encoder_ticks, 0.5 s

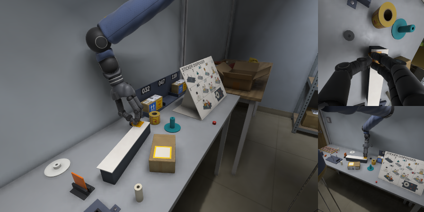R joints 84 24 -119 68 -72 21 -44, 791 -232 79, -34 2 -94, -94 4 34, 0, tips 0 -10 177, 15 8 178, -15 9 178. Torso joints 911. Base. Camera 487 318 458, 28 -85 -45, -95 -30 -3
3000,2322,694,2817,1228,2286,1546,0,0,-10,177,15,8,178,-15,9,178,911,0,0,2048

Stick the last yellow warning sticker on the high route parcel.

3025,2348,709,2875,1211,2277,1571,0,0,-7,175,15,7,177,-15,7,177,911,0,0,2048
